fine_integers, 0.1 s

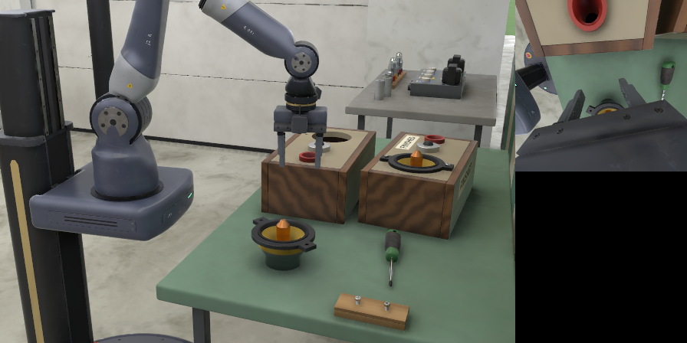R 445 71 163, 0 1 -100, 99 12 0, 66. Base. Camera 673 -1136 575, -24 91 -33, 97 26 0
44539,7107,16294,-20765,-23496,-128,6646,0,0,0

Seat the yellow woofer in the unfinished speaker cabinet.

44472,2175,15454,-21121,-23277,-41,6646,2,13,0
